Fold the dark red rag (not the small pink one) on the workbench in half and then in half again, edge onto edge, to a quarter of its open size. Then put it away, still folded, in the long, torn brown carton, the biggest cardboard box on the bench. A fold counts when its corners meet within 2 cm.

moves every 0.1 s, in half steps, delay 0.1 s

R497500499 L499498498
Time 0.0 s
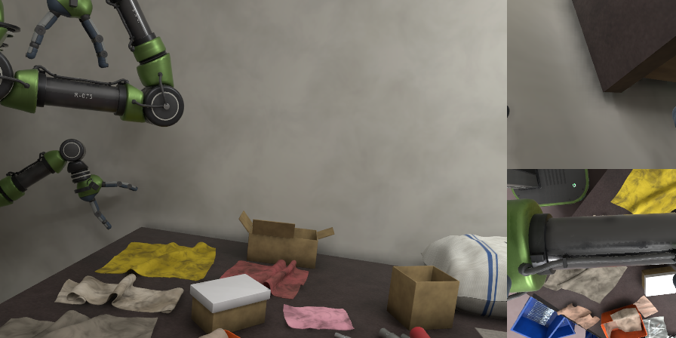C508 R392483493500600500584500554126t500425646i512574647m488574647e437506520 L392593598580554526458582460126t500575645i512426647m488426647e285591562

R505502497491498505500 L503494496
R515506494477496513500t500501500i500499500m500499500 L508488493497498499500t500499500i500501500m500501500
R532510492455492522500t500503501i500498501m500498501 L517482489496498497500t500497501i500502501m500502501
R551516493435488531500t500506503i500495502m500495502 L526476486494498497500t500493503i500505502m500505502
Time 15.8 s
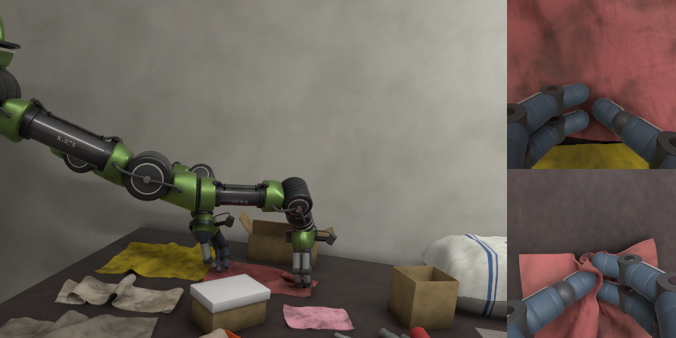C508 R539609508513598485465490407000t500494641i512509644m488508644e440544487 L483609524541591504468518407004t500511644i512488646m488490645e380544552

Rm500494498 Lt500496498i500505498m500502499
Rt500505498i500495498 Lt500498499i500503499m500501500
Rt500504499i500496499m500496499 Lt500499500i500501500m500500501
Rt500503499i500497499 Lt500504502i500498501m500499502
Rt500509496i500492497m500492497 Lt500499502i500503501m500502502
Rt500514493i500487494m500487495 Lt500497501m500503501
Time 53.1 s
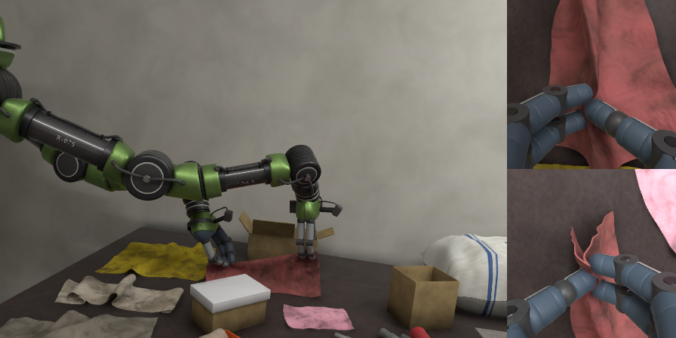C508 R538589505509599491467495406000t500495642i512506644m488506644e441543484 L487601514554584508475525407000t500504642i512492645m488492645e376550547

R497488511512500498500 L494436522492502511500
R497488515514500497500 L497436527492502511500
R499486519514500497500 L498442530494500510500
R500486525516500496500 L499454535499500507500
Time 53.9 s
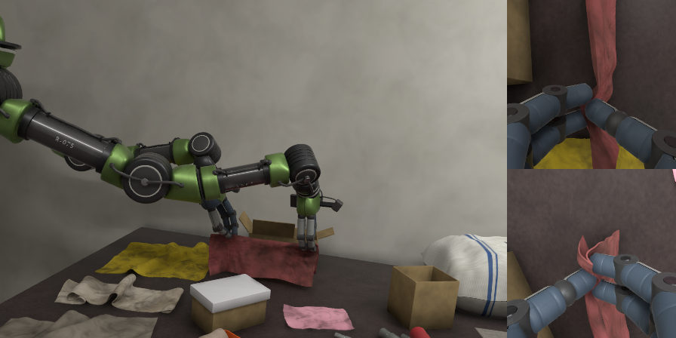C508 R539586512512599507467510406000t500495642i512506644m488506644e441544483 L487586523546589506473520406000t500504642i512492645m488492645e381543552

hold
hold
hold
hold
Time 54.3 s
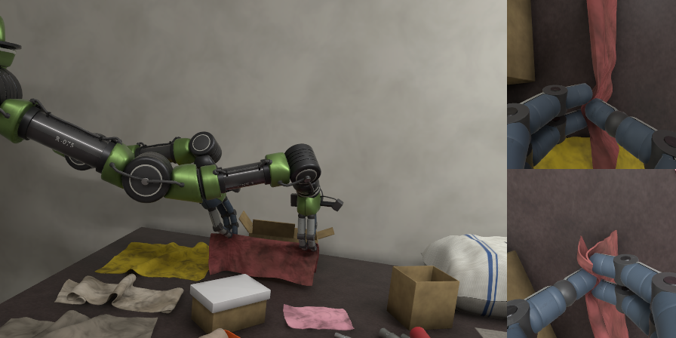C508 R539586512512599507467511406000t500495642i512506644m488506644e441544483 L487586524546589506473521406000t500504642i512492645m488492645e381542552

hold
hold
hold
hold
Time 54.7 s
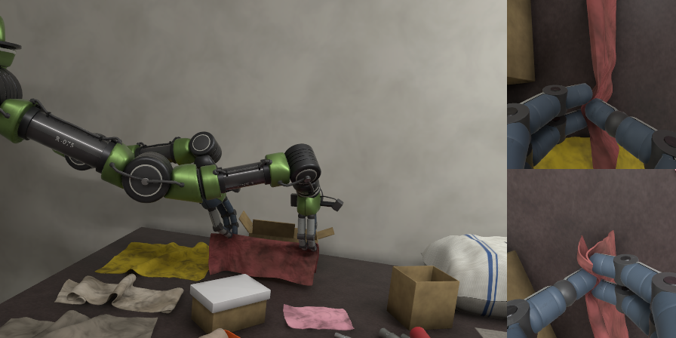C508 R539586512512599507467511406000t500495642i512506644m488506644e441544483 L487586524546589506473521406000t500504642i512492645m488492645e381542552

L496496500
hold
hold
hold
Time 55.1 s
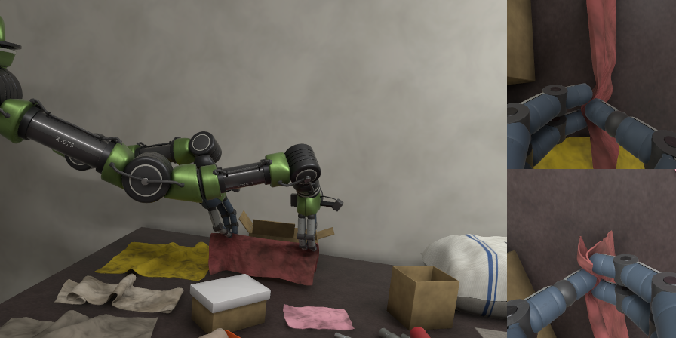C508 R539586512512599507467511406000t500495642i512506644m488506644e441544483 L487585524546589506473521406000t500504642i512492645m488492645e381542552

hold
hold
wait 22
R498506508504500498500 L498508508504500498500
R499516514508500498500 L498516513508500498500
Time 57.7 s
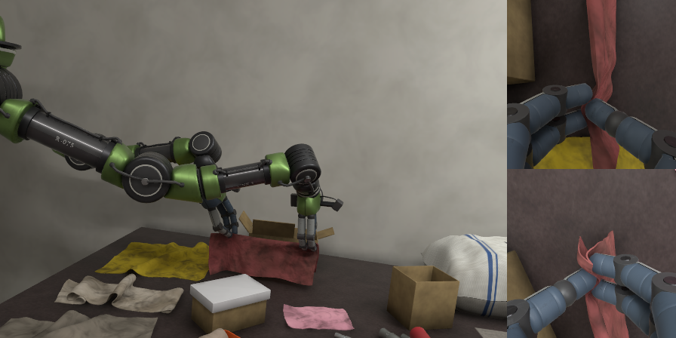C508 R539586512512599507467511406000t500495642i512506644m488506644e441544483 L487585524546589506473521406000t500504642i512492645m488492645e381542552

R497524506514500497500 L496524505511500496500
R494528489517500498500 L494526489513500495500
R491528471519500497500 L492526473513500495500
R489528463516500496500 L491524464513500495500
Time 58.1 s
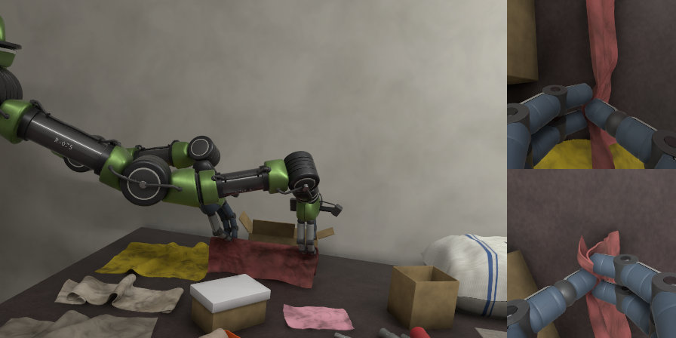C508 R540589513514598513467517407000t500495642i512506644m488506644e440547481 L487589524547587511473526407000t500504642i512492645m488492645e380544551

R489526458514500497500 L489524458511500496500
R488524457512500498500 L488524457510500497500
R489526456511500499500 L488526457508500498500
R489526456508500498500 L488526457505500497500
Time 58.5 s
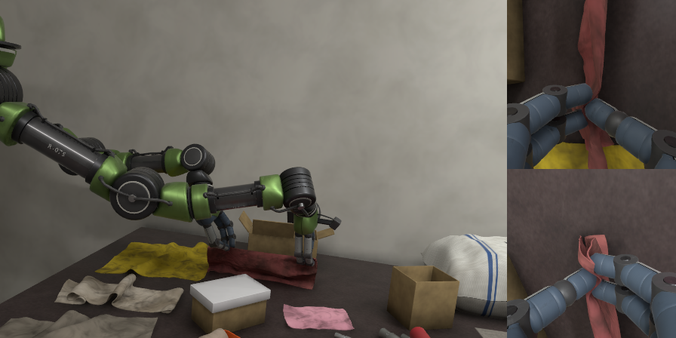C508 R538594507516596522467526409000t500495642i512506644m488506644e437553476 L486593518549585517474533409000t500504642i512492645m488492645e379545546

R489530458506500499500 L489528458505500497500
R489530460 L487530459503500496500
R489530460504500500500 L488530461503500496500
R489530460 L489530463
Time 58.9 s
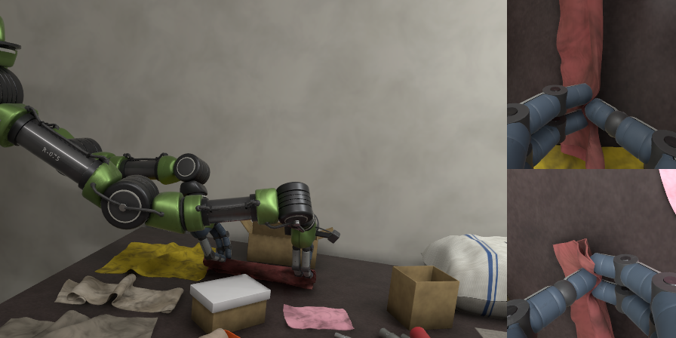C508 R537599500517595526468530410000t500495642i512506644m488506644e435556472 L484598511551584520474537411000t500504642i512492645m488492645e377545541

R489528463 L489526463501502497500
R491524464 L490522465
R490522465 L488520466
R491518466m500488494 L489518467
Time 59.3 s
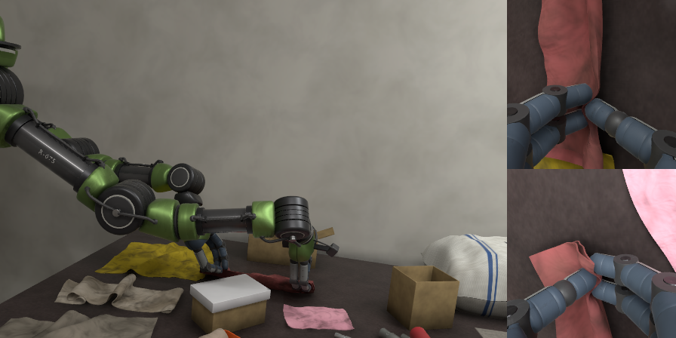C508 R535605493516595527467531411000t500495642i512506644m488506644e433558468 L483604505552583520474538411000t500504642i512492645m488492645e376545538

R492512477t500508496i500493497m500493497 L492512477t500501500i500501499m500502499
Rt500496501i500504501m500503501 Lt500509503i500495501m500495501
R496500497t500487503i500511502m500511502 Lt500514503i500491501m500491501
Rt500485503i500512502m500512502 Lt500514503i500490502m500490501
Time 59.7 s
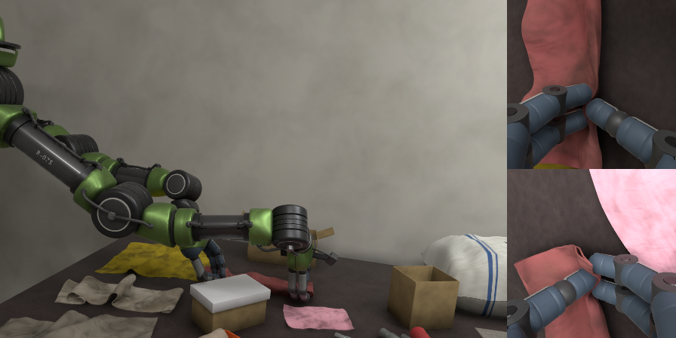C508 R534607489517595527467531411000t500494642i512507645m488507644e433559466 L482606500552583520474538411000t500506642i512491645m488491645e377542535

Rt500488503 Li500493501
Rt500495502 Lt500504501
Rt500499500i500501500m500501500 Li500499500m500499500
R497496499t500496500i500504500m500504500 L495496498t500504500i500496500m500496500
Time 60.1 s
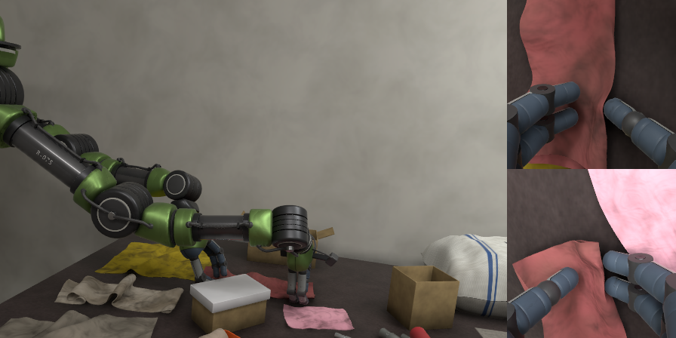C508 R534608489516595527468531411021t500480646i512518647m488518647e433559466 L482606500552583520474538411020t500519646i512482647m488482646e377542535

R495490487i500504500m500504500 L492490486t500504500i500495500m500496500
R493484474 L490484474i500496500
R492470468t500496500i500505500m500505500 L488470470t500504500i500495500m500495500
R492456473 L489458476i500497500
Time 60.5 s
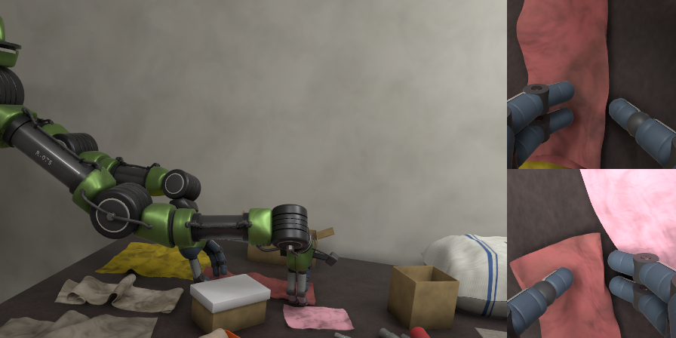C508 R534606486516595527468531411028t500477646i512522647m488522647e432559465 L481605497552583520474537411028t500523646i512478647m488478647e377541534

R491440484 L490442490
R493426499497500499500t500496500i500504500m500504500 L490432503497500499500t500504500i500497500m500497500
R488416520484502495500t500496500i500504500m500504500 L486432524489500497500t500504500i500496500m500496500
R484410538469502494500t500496500 L480436543478500494500t500504500
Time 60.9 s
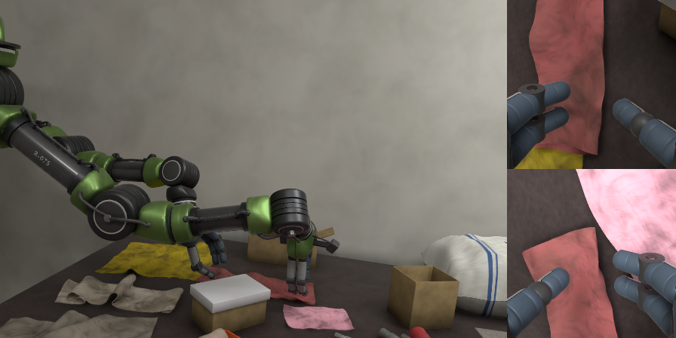C508 R533597484517595526468531410036t500473646i512526647m488526647e432560464 L480596495552583519474537411036t500527646i512474647m488474647e375543533

R479408553457504492500t500495500i500505500m500505500 L474444560470500491500t500505500i500494500m500494500
R477406558454504491500 L470446569466502489500i500496500m500497500
R476408561451504490500t500494500i500507500m500507500 L467448573466502489500t500507500i500493500m500493500
R479414557454504491500t500495500i500505500 L470452569468502488500t500505500m500495500
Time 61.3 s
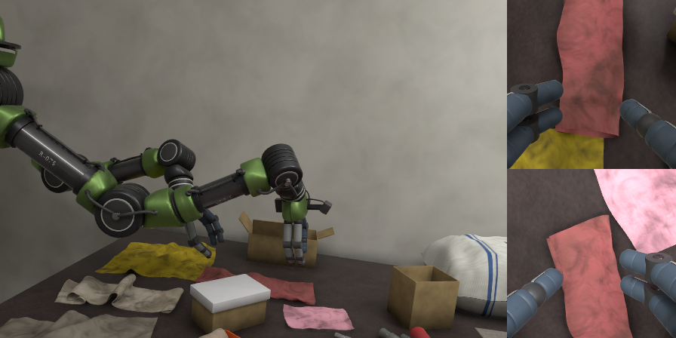C508 R530582492521598503467510406046t500468646i512531647m488531647e432561472 L477587505556583505475523406046t500532646i512469647m488469647e371557542

R484436541468502495500 L479464548477500492500
hold
hold
L498500501500500500500
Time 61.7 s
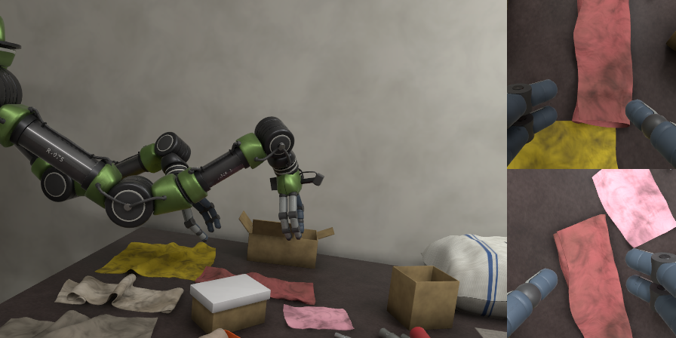C508 R528572498523596486466494406055t500464646i512535647m488535647e433558481 L474581512559580494475512404054t500536646i512465647m488465647e367566550

hold
L496498502
R496496502499500498500
R496498502495494496500 L493498504
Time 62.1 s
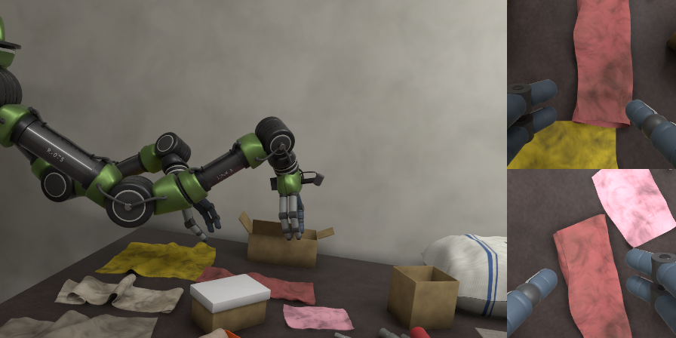C508 R528572498523596486466494406055t500464646i512535647m488535647e433558482 L474581512559580495475512404054t500536646i512465647m488465647e367566550

R489500504477470479500 L472500524
R481502506455440459500 L446500548502500499500
R472502506438416445500 L425500566
R470498507431404440500 L415500574504500498500
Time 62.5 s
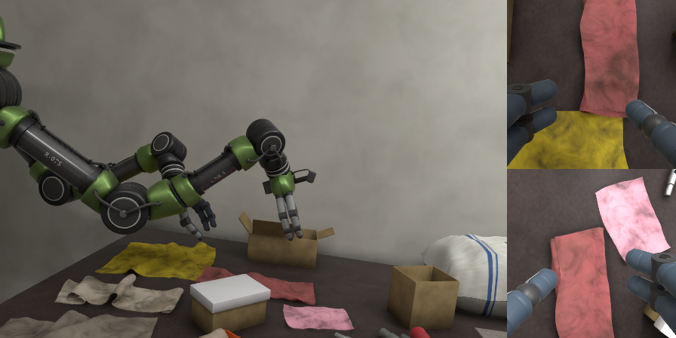C508 R527573498540589477484483403055t500464646i512535647m488535647e430562483 L469582517560580495475512404054t500536646i512465647m488465647e364569552

R470500503427400442500 L415502574
R472502504424398446500 L415502574
R473502501425398450500 L417502573502500499500
R475500500423398456500 L416502576
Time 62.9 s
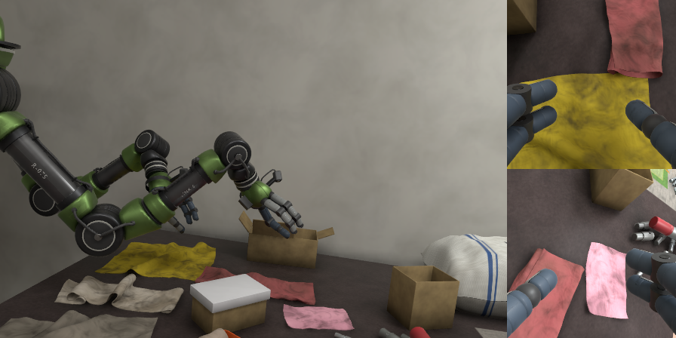C508 R524572499578559480524442422055t500464646i512535647m488535647e416577484 L456582530560580496475514404054t500536646i512465647m488465647e354579558

R477500499422396458500 L416502576504500498500
R477498499422396461500 L415502574
R478498501421394464500 L417502573
R479496500419394469500 L417502573503500501500
